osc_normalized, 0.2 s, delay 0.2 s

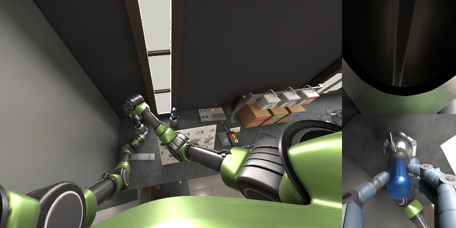R 569 175 257, -1 0 -100, -54 -84 0, 26, tips 0 -23 145, 12 20 146, -12 20 146. L 604 168 49, 96 -16 -22, -16 -99 0, 37, tips 0 29 143, 12 -26 144, -12 -26 144. Base. Camera 102 -10 974, 54 -10 -84, -17 -99 0

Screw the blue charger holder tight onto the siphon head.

[0.000, 0.000, 0.000, -0.004, -0.005, 0.663, 0.57, 0.000, -0.014, 0.004, 0.000, 0.000, 0.000, 0.000, 0.000, 0.000, 0.000, 0.000, 0.000, 0.000, 0.000, 0.000, 0.64, 0.000, 0.000, 0.000, 0.000, 0.000, 0.000, 0.000, 0.000, 0.000, 0.000, 0.000, 0.000]
